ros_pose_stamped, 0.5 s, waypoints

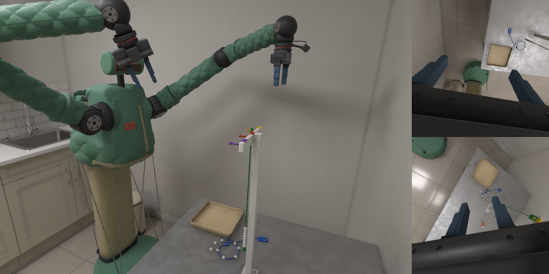R 595 -334 618, 11 40 -91, 58 72 39, 42. L 909 117 609, 0 0 -100, 0 -100 0, 110. Camera 1167 -895 657, -50 82 -28, 85 52 1
right_pose: {position: {x: 0.5946, y: -0.3336, z: 0.6178}, orientation: {x: -0.308, y: -0.927, z: -0.213, w: 0.012}}
right_gripper: {position: 0.0417}
left_pose: {position: {x: 0.9087, y: 0.1172, z: 0.6087}, orientation: {x: -1.000, y: 0.000, z: 0.001, w: 0.001}}
left_gripper: {position: 0.1100}

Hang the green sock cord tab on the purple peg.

right_pose: {position: {x: 0.6635, y: -0.3030, z: 0.5884}, orientation: {x: -0.535, y: -0.756, z: -0.376, w: 0.015}}
left_pose: {position: {x: 0.9084, y: 0.1167, z: 0.6084}, orientation: {x: -1.000, y: 0.000, z: 0.000, w: 0.001}}
